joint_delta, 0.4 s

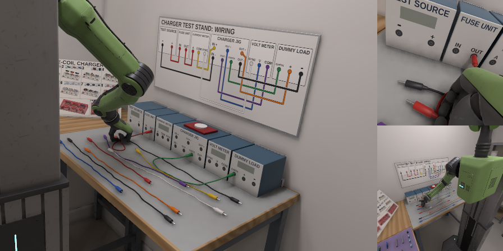R joints -30 43 92 -62 126, 265 -520 -4, 27 0 -96, -14 -99 -4, 0, tips 18 38 104, 19 55 108, 6 43 73, -10 41 65. Torso joints 873. Base. Camera -907 161 536, 70 -64 -31, -65 -76 11

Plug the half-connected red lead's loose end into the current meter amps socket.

R487515530471526500t500505499i501493496m500500495r500500496 B500500500
